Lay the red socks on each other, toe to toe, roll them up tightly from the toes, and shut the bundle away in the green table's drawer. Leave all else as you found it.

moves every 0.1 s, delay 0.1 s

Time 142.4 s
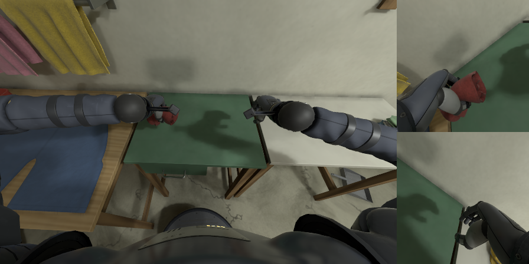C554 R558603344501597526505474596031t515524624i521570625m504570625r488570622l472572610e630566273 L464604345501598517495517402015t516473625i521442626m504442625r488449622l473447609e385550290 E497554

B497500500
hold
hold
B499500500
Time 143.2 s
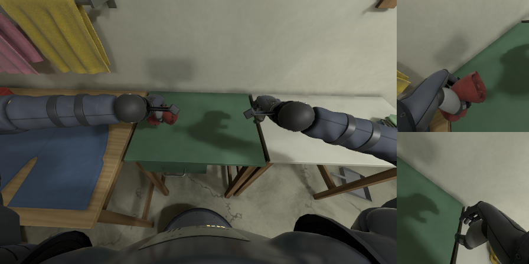C554 R558603344501597526505474596031t515524624i521570625m504570625r488570622l472572610e630566273 L464604345501598517495517402015t516473625i521442626m504442625r488449622l473447609e385550290 E497554

B492500500
B492500500
B491500500
B490500500
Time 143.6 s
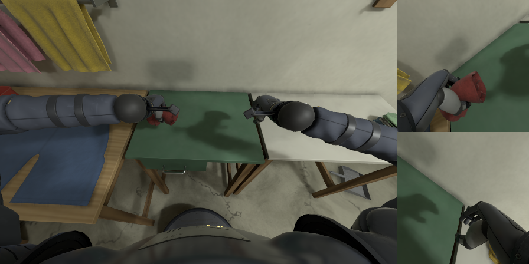C554 R558603344501597526505474596031t515524624i521570625m504570625r488570622l472572610e630566273 L464604345501598517495517402015t516473625i521442626m504442625r488449622l473447609e385550290 E497554

B490500500
B490500500
B490500501
B490500501
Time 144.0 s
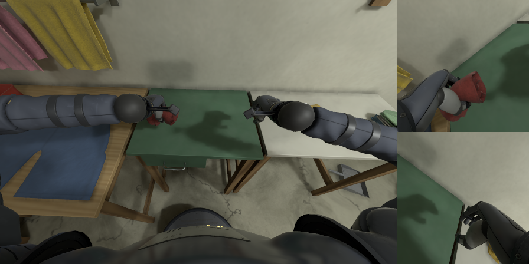C554 R558603344501597526505474596031t515524624i521570625m504570625r488570622l472572610e630566273 L464604345501598517495517402015t516473625i521442626m504442625r488449622l473447609e385550290 E497554

B490500500
B491500500
B492500500
B493500500
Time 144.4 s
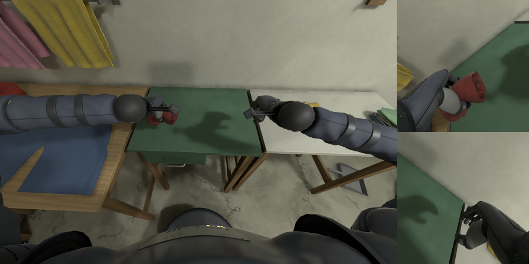C554 R558603344501597526505474596031t515524624i521570625m504570625r488570622l472572610e630566273 L464604345501598517495517402015t516473625i521442626m504442625r488449622l473447609e385550290 E497554

B495500500
B496500500
hold
hold
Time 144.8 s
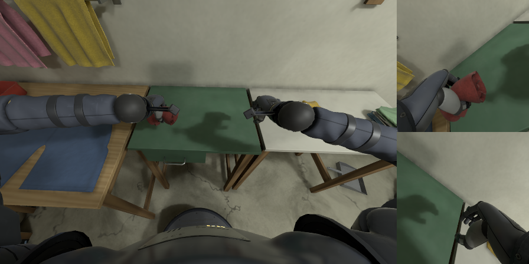C554 R558603344501597526505474596031t515524624i521570625m504570625r488570622l472572610e630566273 L464604345501598517495517402015t516473625i521442626m504442625r488449622l473447609e385550290 E497554

B499500500
B498500500
B497500500
B495500500
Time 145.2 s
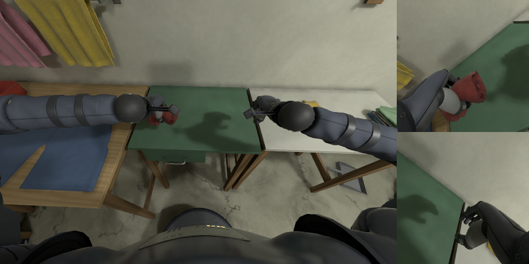C554 R558603344501597526505474596031t515524624i521570625m504570625r488570622l472572610e630566273 L464604344501598517495517402015t516473625i521442626m504442625r488449622l473447609e385550290 E497554

B494500500
B493500500
B492500500
B491500500
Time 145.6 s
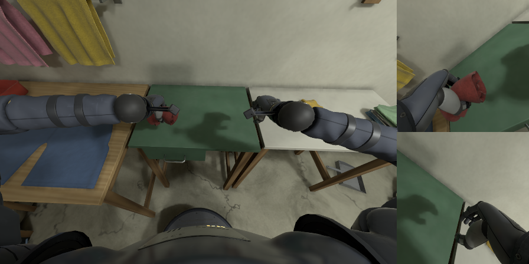C554 R558603344501597526505474596031t515524624i521570625m504570625r488570622l472572610e630566273 L464604344501598517495517402015t516473625i521442626m504442625r488449622l473447609e385550290 E497554

B490500500
B490500500
B490500500
B490500500
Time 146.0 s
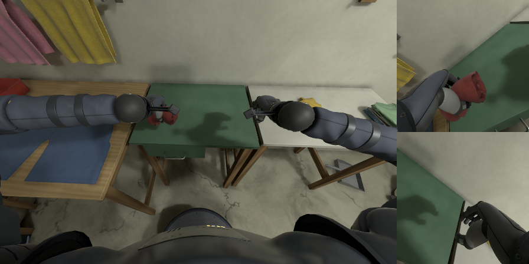C554 R558603344501597526505474596031t515524624i521570625m504570625r488570622l472572610e630566273 L464604345501598517495517402015t516473625i521442626m504442625r488449622l473447609e385550290 E497554

B489500500
B490500500
B491500500
B492500500
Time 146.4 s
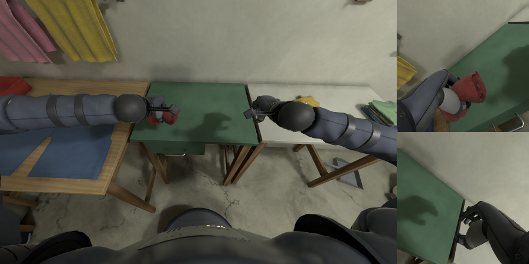C554 R558603344501596526505474596031t515524624i521570625m504570625r488570622l472572610e630566273 L464604345501598517495517402015t516473625i521442626m504442625r488449622l473447609e385550290 E497554

B493500500
B494500500
B495500500
B496500500
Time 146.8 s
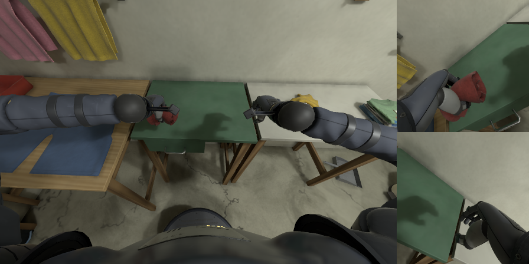C554 R558603344501597526505474596031t515524624i521570625m504570625r488570622l472572610e630566273 L464604345501598517495517402015t516473625i521442626m504442625r488449622l473447609e385550290 E497554

hold
hold
B499500500
B498500500
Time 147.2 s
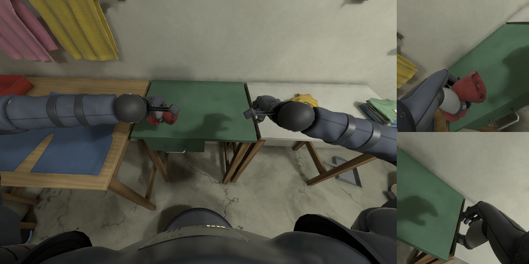C554 R558603344501597526505474596031t515524624i521570625m504570625r488570622l472572610e630566273 L464604344501598517495517402015t516473625i521442626m504442625r488449622l473447609e385550289 E497554

B496500500
B495500500
B494500500
B493500500
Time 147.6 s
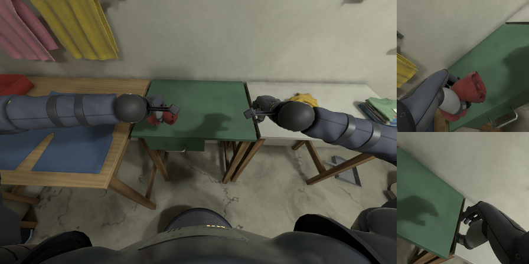C554 R558603344501597526505474596031t515524624i521570625m504570625r488570622l472572610e630566273 L464604345501598517495517402015t516473625i521442626m504442625r488449622l473447609e385550290 E497554

B492500500
B491500500
B491500500
B490500500
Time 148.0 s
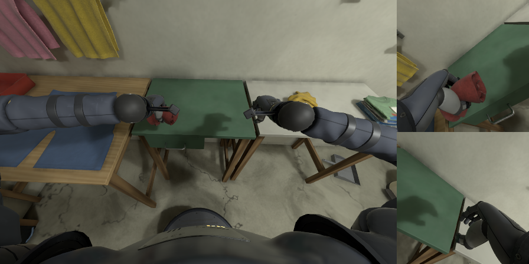C554 R558603344501597526505474596031t515524624i521570625m504570625r488570622l472572610e630566273 L464604345501598517495517402015t516473625i521442626m504442625r488449622l473447609e385550290 E497554

B490500500
B489500500
B490500500
B490500500
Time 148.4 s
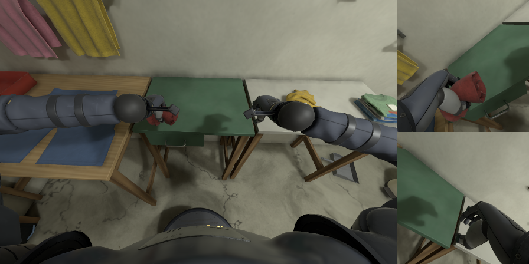C554 R558603344501597526505474596031t515524624i521570625m504570625r488570622l472572610e630566273 L464604345501598517495517402015t516473625i521442626m504442625r488449622l473447609e385550290 E497554

B490500500
B490500500
B491500500
B492500500
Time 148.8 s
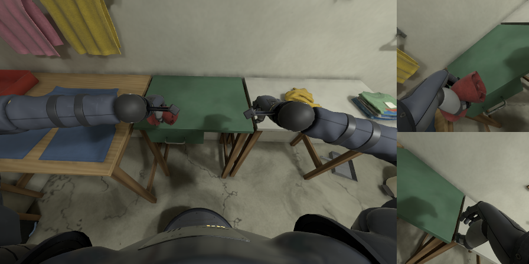C554 R558603344501597526505474596031t515524624i521570625m504570625r488570622l472572610e630566273 L464604345501598517495517402015t516473625i521442626m504442625r488449622l473447609e385550290 E497554

B493500500
B494500500
B495500500
B496500500
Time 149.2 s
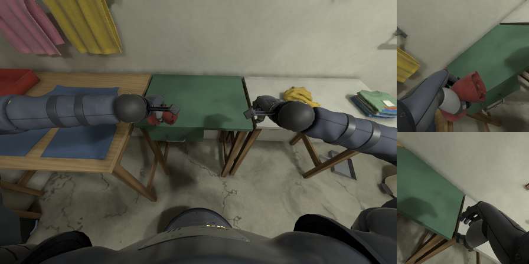C554 R558603344501597526505474596031t515524624i521570625m504570625r488570622l472572610e630566273 L464604345501598517495517402015t516473625i521442626m504442625r488449622l473447609e385550290 E497554

hold
hold
B499500500
B497500500
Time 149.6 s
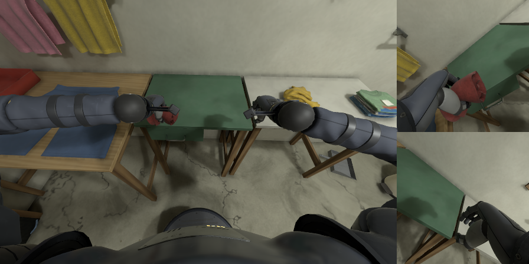C554 R558603344501597526505474596031t515524624i521570625m504570625r488570622l472572610e630566273 L464604344501598517495517402015t516473625i521442626m504442625r488449622l473447609e385550289 E497554

B496500500
B494500500
B493500500
B492500500
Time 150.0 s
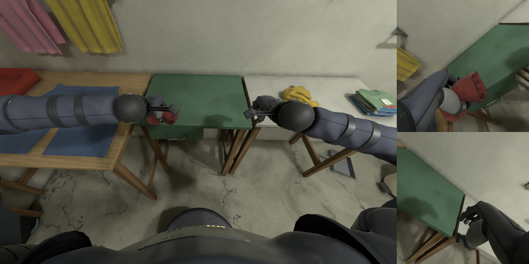C554 R558603344501597526505474596031t515524624i521570625m504570625r488570622l472572610e630566273 L464604345501598517495517402015t516473625i521442626m504442625r488449622l473447609e385550290 E497554

B491500500
B490500500
B490500500
B490500500
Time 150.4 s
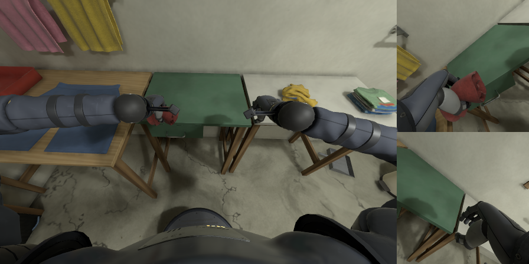C554 R558603344501597526505474596031t515524624i521570625m504570625r488570622l472572610e630566273 L464604345501598517495517402015t516473625i521442626m504442625r488449622l473447609e385550290 E497554

B490500500
B491500500
B493500500
B495500500
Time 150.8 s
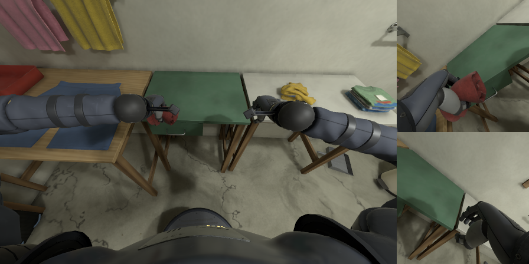C554 R558603344501596526505474596031t515524624i521570625m504570625r488570622l472572610e630566273 L464604345501598517495517402015t516473625i521442626m504442625r488449622l473447609e385550290 E497554

B496500500
hold
hold
hold
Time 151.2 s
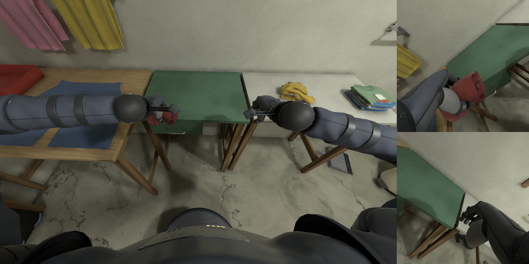C554 R558603344501597526505474596031t515524624i521570625m504570625r488570622l472572610e630566273 L464604345501598517495517402015t516473625i521442626m504442625r488449622l473447609e385550290 E497554

hold
R492503500502500500500
R482507499503500500500
R467512498506500500500
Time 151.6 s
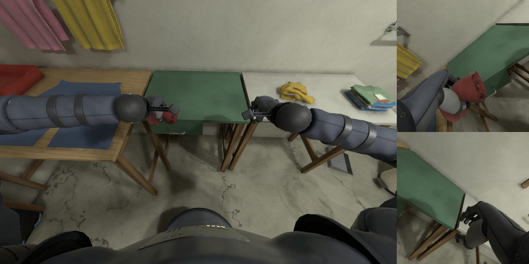C554 R554605344501596528505472596031t515524624i521570625m504570625r488570622l472572610e628569276 L464604345501598517495517402015t516473625i521442626m504442625r488449622l473447609e385550290 E497554

R454517499508500499500
R447520498509500499500e458539537
R445521498510500499500e453538533
R444521498511500500500e449537528
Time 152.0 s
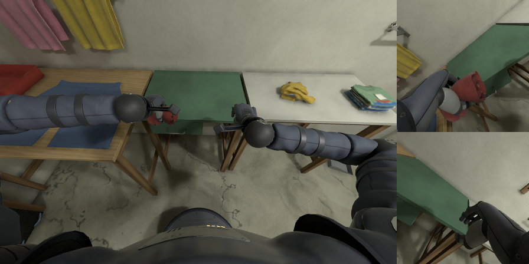C554 R533612344502591541505459591031t515524624i521570625m504570625r488570622l472572610e611585290 L464604344501598517495517402015t516473625i521442626m504442625r488449622l473447609e385550290 E497554

R444522498510500500500e447535522
R447523500510500499500e447531517
R449524502509500499500e450526511
R452526504508500500500e453522507
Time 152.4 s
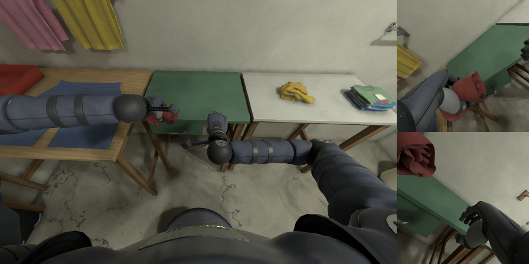C554 R509622344503584554504446584031t515524624i521570625m504570625r488570622l472572610e588598298 L464604344501598517495517402015t516473625i521442626m504442625r488449622l473447609e385550290 E497554

R455528505507500500500e455519503
R456529506506499500500e456517501
R456529506506499500500e456515498
R456529506506500500500e454514496
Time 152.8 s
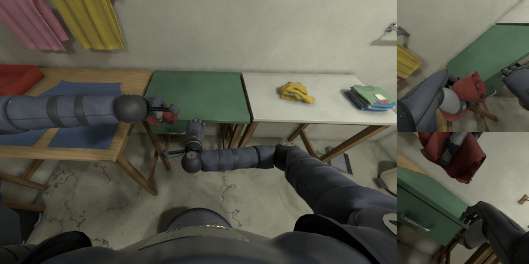C554 R490635347503579562504438578031t515524624i521570625m504570625r488570622l472572610e568606299 L464604344501598517495517402015t516473625i521442626m504442625r488449622l473447609e385550290 E497554

R457529506506500500500e453512494
R458528506506500500500e454510491
R462525506506500500500
R471519504504499500500e467508486
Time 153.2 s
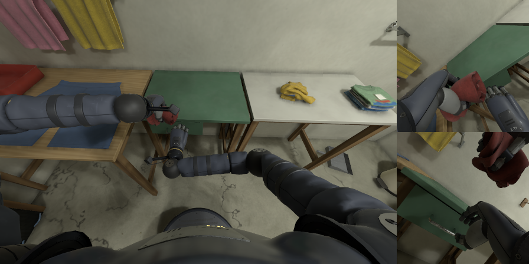C554 R472646350504572569504431572031t515524624i521570625m504570625r488570622l472572610e548610295 L464604345501598517495517402015t516473625i521442626m504442625r488449622l473447609e385550290 E497554

R482512503503499500500e479508486
R492506502e490506491
hold
hold
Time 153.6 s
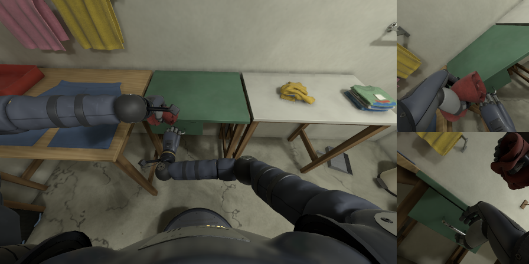C554 R466650351504571571503429571031t515524624i521570625m504570625r488570622l472572610e542613291 L464604345501598517495517402015t516473625i521442626m504442625r488449622l473447609e385550290 E497554

R501500500
hold
R500502503
R500504507
R499508512
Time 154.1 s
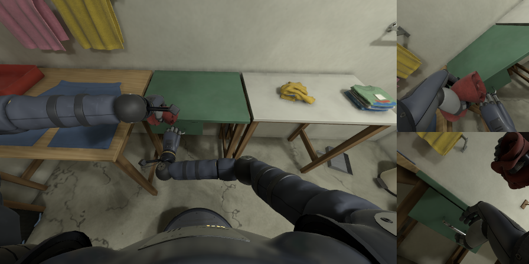C554 R466650352503571571503429571031t515524624i521570625m504570625r488570622l472572610e542613291 L464604345501598517495517402015t516473625i521442626m504442625r488449622l473447609e385550290 E497554

R498510515t500502500i500497500m500497500r500498500l500498500
R499510515t501507499i500496499m500498499
R499509513t500502500i500498500m500498500
R500507509t501508499i500496499m500498500
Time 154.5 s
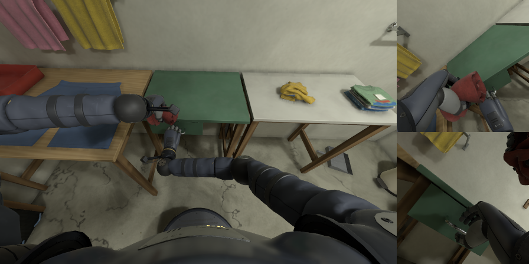C554 R466655358504571571503429571025t515528624i521567625m504568625r488568622l472570610e538612291 L464604345501598517495517402015t516473625i521442626m504442625r488449622l473447609e385550290 E497554

R500505505t500500501i500498501r500497500l501497500
R500504503t500505499i500497500
R500503503t501516495i500491498m500495499r500494500l500494500
R501503503t499502500i500496500m500496500r500495500
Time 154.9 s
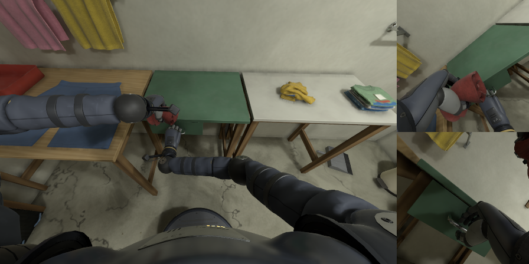C554 R466657361503571571503429571015t516534623i521562625m504565625r488565622l473567610e537612291 L464604345501598517495517402015t516473625i521442626m504442625r488449622l473447609e385550290 E497554

R501502503t499496502m500496501
Rt500499500i500501500m500501500r500496500l500497500
Rt502518494i500490497m500495498r500499500l500499500
Rt503525490i499487495m500493497r500496500l500495500
